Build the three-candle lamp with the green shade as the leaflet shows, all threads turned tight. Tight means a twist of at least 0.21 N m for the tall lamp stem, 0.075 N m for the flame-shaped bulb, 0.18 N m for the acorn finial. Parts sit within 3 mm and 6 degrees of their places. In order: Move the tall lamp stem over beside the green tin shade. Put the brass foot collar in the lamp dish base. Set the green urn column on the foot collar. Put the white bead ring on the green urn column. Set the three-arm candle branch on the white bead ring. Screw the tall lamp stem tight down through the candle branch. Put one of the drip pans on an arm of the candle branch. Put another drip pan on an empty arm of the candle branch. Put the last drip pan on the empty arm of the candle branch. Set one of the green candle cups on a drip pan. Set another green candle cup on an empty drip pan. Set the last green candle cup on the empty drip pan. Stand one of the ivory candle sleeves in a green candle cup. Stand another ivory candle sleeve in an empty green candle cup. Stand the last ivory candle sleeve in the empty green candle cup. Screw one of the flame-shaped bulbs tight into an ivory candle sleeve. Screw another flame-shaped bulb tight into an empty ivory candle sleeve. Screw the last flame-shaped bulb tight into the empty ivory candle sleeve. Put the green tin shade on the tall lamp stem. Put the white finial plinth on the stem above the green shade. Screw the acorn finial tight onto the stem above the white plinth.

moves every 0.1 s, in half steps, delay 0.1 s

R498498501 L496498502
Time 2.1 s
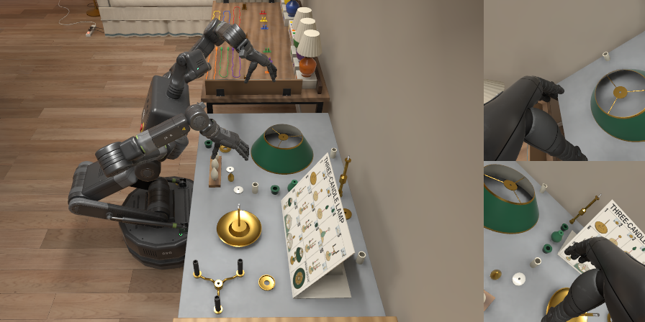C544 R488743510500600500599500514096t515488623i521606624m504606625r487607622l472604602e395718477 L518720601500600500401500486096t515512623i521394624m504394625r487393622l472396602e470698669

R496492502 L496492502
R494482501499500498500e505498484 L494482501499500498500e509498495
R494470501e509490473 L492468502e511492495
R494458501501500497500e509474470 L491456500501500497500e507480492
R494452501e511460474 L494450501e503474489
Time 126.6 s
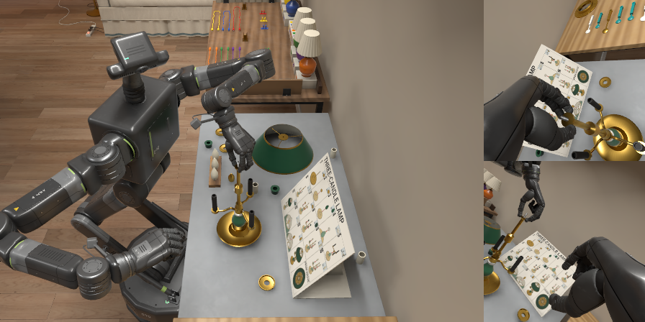C544 R457717392552576539560435546027t515517624i515576626m507544574r490541566l479539559e349699387 L497716468501600499435501576016t515470624i523439626m505439625r490457556l478458551e516676556

L502500504498600501500
L502500504499600503500
L502500504499600503500
L502500504498600501500
L502500504498602501500
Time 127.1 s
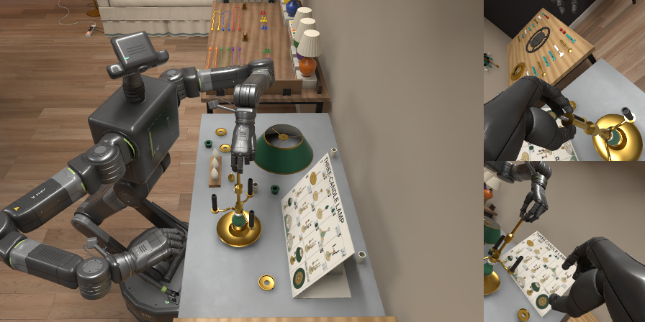C544 R457717392552576539560435546027t515517624i515576626m507544574r490541566l479539559e349698387 L497716468499600500518501598015t515470624i523439626m505439625r490457556l478458551e518690565

L502500504500602500500
L502500504500600500500
L501500502501594502500e495510421
L501500502499560503500
hold
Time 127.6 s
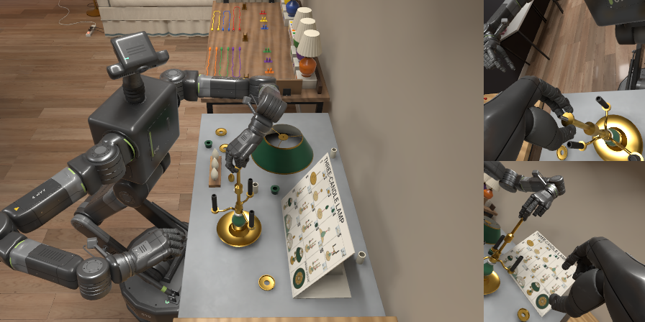C544 R457717392552576539560435546027t515517624i515576626m507544574r490541566l479539559e349698387 L497717468498600500587501550015t515470624i523439626m505439625r490457556l478458551e518698549

L500500504
hold
hold
L501498502500500500500
hold
hold
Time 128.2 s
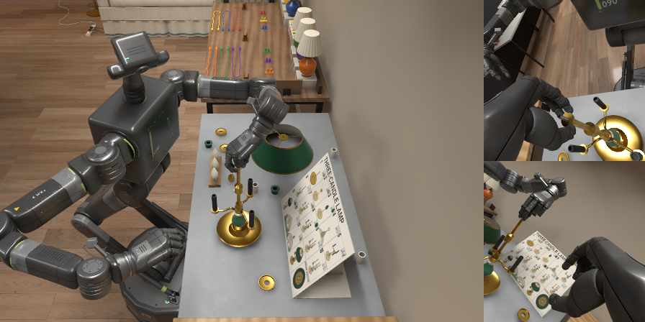C544 R457717392552576539560435546027t515517624i515576626m507544574r490541566l479539559e349699387 L497717468498600500589502546015t514470624i523439626m505439625r490457556l478458551e518698547

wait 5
L501500502500498500500t501485496i499510497m500507497
L501500502500494500500t500496499i500503499m500502499
L499500503501486497500t500501500i500499500m500499500
L501500502501472497500t500501500i499498500m500499500
L501500502501442497500t500501500i499498500m500498500
L501500502501412497500t501502500i499498500m500498500
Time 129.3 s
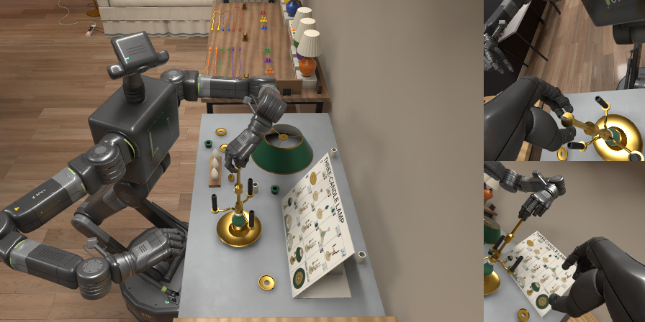C544 R457717392552576539560435546027t515517624i515576626m507544574r490541566l479539559e349699387 L496717468499600501583500556019t514472624i523438626m505438625r490457556l478458551e518697549

L499498503499398498500t501503500i500497500m500497500e499466572
L499496503499394498500
L499498503500394500500t500501500
L498498501498396501500t500499500i500498500m500499500r500501502l500501501
L499498498498398501500m501499500
